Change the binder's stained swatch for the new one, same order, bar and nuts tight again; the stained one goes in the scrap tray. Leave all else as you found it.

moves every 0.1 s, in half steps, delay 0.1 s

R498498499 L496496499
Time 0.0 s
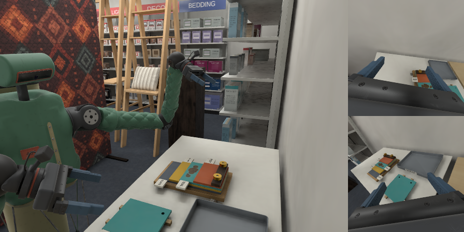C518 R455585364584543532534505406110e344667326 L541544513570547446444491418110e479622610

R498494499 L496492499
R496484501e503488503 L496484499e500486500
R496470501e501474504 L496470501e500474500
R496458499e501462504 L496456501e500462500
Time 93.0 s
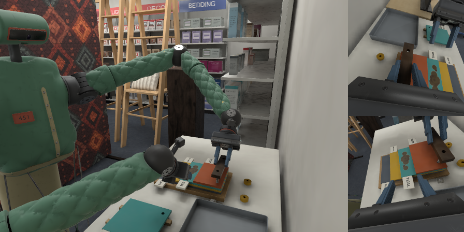C518 R505611425530564570592500461060e380590322 L542609438468562428408500540031e503512573

hold
hold
L503494510
L513494521
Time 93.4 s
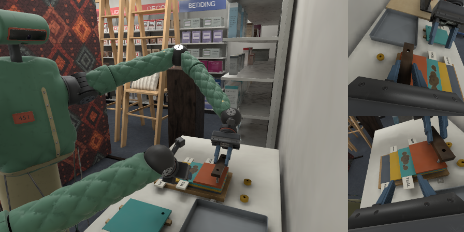C518 R505611425530564570592500461060e380590322 L543609439468562428408500540031e502512574

L525494543
L538496564
L549496579
L556496588
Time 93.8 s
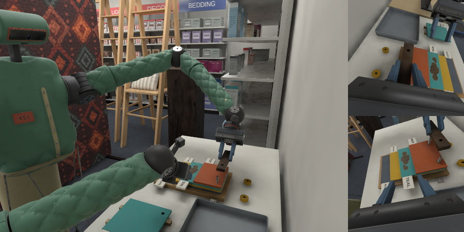C518 R505611425530564570592500461060e380590322 L551609451468561428408500540031e500516581

L559496593
L557496592
L557498592
L554504590502498499500
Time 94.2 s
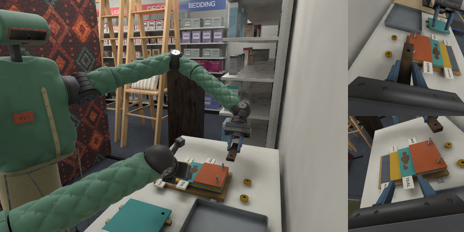C518 R505611425530564570592500461060e380590322 L565609470468561428408500540031e497521589

L541526567
L526552546
L510566520500500500500
L500568506
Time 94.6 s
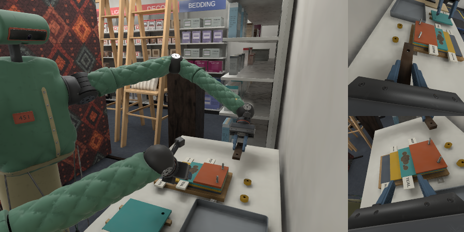C518 R505611425530564570592500461060e380590322 L572619481469562428408500540031e498526589

L496554501e529506452
L496542501e527496450
L498524499e524498455
L496514501
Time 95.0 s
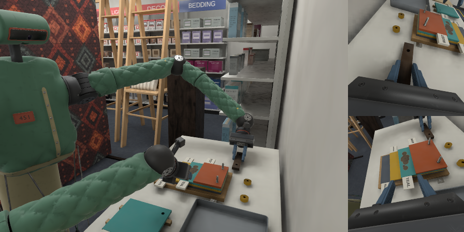C518 R505611425530564570592500461060e380590322 L572630481469561428408500540031e501526584

L496504501
hold
hold
hold
hold
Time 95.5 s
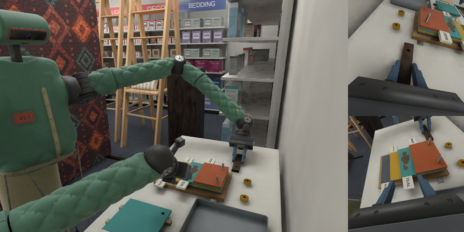C518 R505611425530564570592500461060e380590322 L572631481469562428408500539031e501526583

hold
L496494501
hold
hold
L496494501500500500520
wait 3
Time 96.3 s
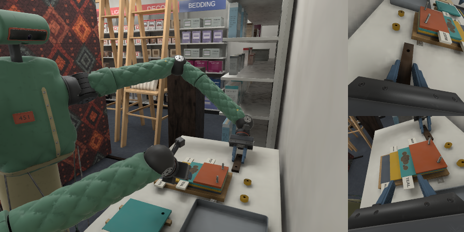C518 R505611425530564570592500461060e380590322 L572631481469561428408500540051e501526583

L498494501
L499486504
L500476506500500500504
L499456511
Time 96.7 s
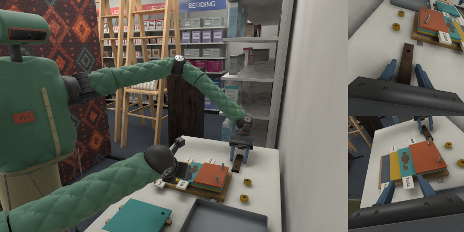C518 R505611425530564570592500461060e380590322 L572629481469561428408500540055e501526584

L498440513500500500503
L477434507
L452438492502500499500
L429454478
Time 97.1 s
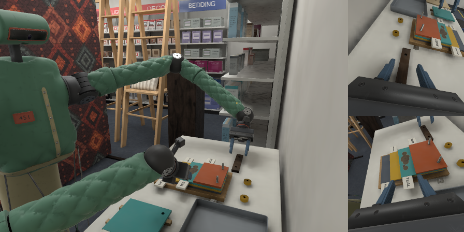C518 R505611425530564570592500461060e380590322 L569618483469562428408500539058e496522592

L415470467502500499500
L407476463
L409476462502502499500
L419478468e494482502
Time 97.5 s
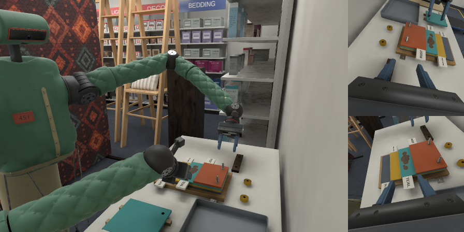C518 R504611425530564570592500461060e380590322 L552612476469563428408500539058e490519599

L431480473502500499503e497480497
L451486481e502488493
L470490490e507498489
L484494496e511500486
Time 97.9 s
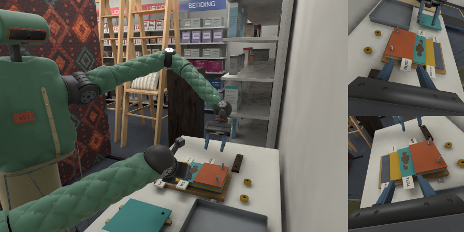C518 R504611425530564570592500461060e380590322 L540609471470564429408500539061e488516601

Le511502486
hold
hold
hold
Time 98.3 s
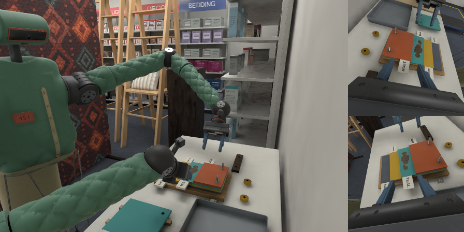C518 R505611425530564570592500461060e380590322 L539610470469563429408500539061e488516601

hold
L495502497
L493512492
L489526484
L487536479
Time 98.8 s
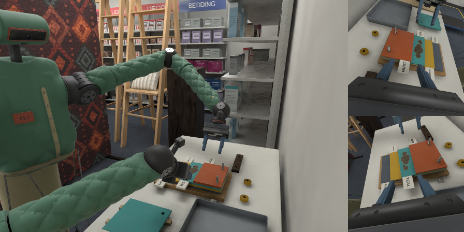C518 R504611425530564570592500461060e380590322 L538613468469563429408500539061e490517599

L488536481
L492534486
L493524492
L494516495
